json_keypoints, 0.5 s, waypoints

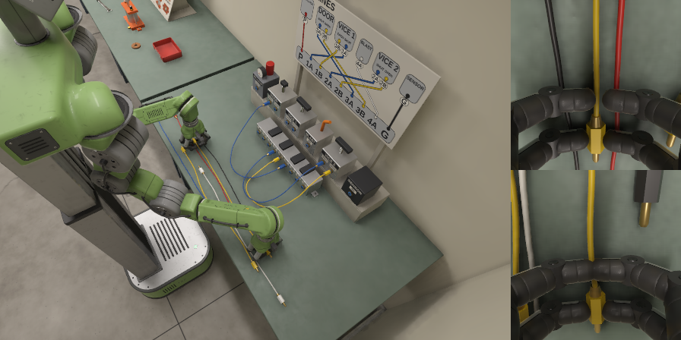R 337 -473 -3, 0 0 -100, 99 11 0, 0, tips 18 -6 128, 18 3 128, -18 12 128, -18 -12 128. L 338 68 -2, 1 0 -100, -100 0 -1, 4, tips 18 12 128, 18 -8 128, -18 -13 129, -18 14 129. Base. Camera 115 -733 1049, 30 45 -84, 85 -53 2
{"right": {"points": [336.6, -473.0, 116.6, 326.8, -474.3, -3.4, 346.7, -472.1, -3.4], "thumb": [18.2, -5.6, 128.2], "index": [18.4, 3.0, 128.0], "middle": [-18.4, 11.7, 127.9], "ring": [-18.4, -11.8, 127.9]}, "left": {"points": [336.6, 68.0, 118.1, 325.9, 67.8, -2.0, 349.9, 67.9, -1.7], "thumb": [18.2, 11.7, 128.2], "index": [18.4, -8.3, 127.8], "middle": [-18.4, -12.6, 129.5], "ring": [-18.4, 13.5, 129.0]}, "base": [0.0, 0.0, 0.000]}

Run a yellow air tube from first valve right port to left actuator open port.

{"right": {"points": [339.6, -463.6, 158.1, 329.4, -464.7, 38.2, 349.2, -462.2, 38.1], "thumb": [18.1, 9.8, 116.8], "index": [18.4, -20.3, 108.7], "middle": [-18.4, -14.7, 110.1], "ring": [-18.4, 15.0, 110.1]}, "left": {"points": [343.0, 52.3, 175.4, 334.4, 51.5, 55.3, 354.4, 50.6, 55.5], "thumb": [18.2, 9.9, 128.4], "index": [18.4, -5.4, 127.3], "middle": [-18.4, -5.0, 126.6], "ring": [-18.4, 5.9, 127.3]}, "base": [0.0, -0.1, 0.000]}
